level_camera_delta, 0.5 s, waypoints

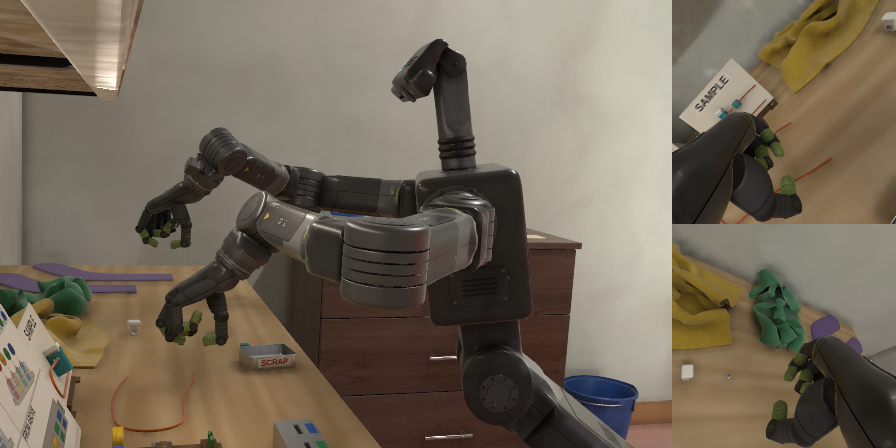R -317 250 1483, -2 100 0, -98 -2 21, 14, tips 17 25 107, 17 66 108, 6 44 74, -10 40 66, -21 39 60. L -195 336 1131, 1 100 0, 100 -1 5, 13, tips 17 -26 107, 17 -66 108, 6 -44 74, -10 -40 66, -21 -39 60. Camera 390, 1 12 99, 100 -5 0

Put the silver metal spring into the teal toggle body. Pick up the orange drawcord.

R467571476501511502498t501503500i501498499m500500500r500500499l500500500 L500520500500500501496t500496499i501504499m500500500r500500500l500500499
